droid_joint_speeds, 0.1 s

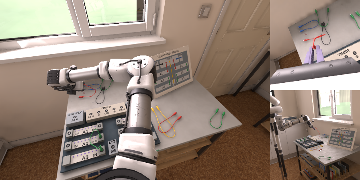R joints 29 103 -101 101 -115 77 -86, 844 143 176, 56 -15 -82, -27 -96 0, 11. Torso joints 604. Base. Camera 249 -23 670, 70 -20 -69, -28 -96 0

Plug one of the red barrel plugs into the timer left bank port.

[0.39, -0.07, -0.20, 0.68, -0.33, -0.05, 0.40, 1.00, 0.000, 0.000, 0.000, 0.00]
